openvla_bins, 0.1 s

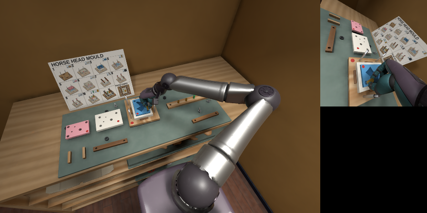R -72 -2 826, 0 62 78, -94 -28 21, 1, tips 15 35 125, 16 57 126, 6 45 65, -10 42 58, -22 41 52. Base. Camera 752, 0 -62 -78

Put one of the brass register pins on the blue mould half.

128 129 130 129 126 130 0 128 128 128 128 128 128 128 128 128 128 128 128 128 128 128 128 128 128
